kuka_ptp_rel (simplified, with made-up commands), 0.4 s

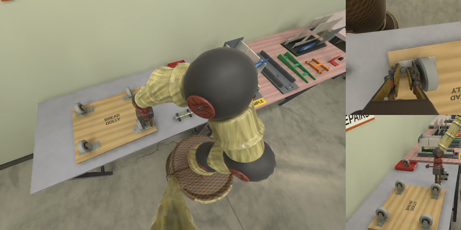R joints -35 -9 41 112 7 33 -151, 353 254 59, 0 8 -100, -1 100 8, 20. Torso joints 235. Camera 33 176 796, 41 -13 -91, -29 -96 0

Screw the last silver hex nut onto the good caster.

PTP_REL {A1 0.26, A2 0.87, A3 0.52, A4 -0.11, A5 0.47, A6 -1.18, A7 4.42}
GRIP(0.5)
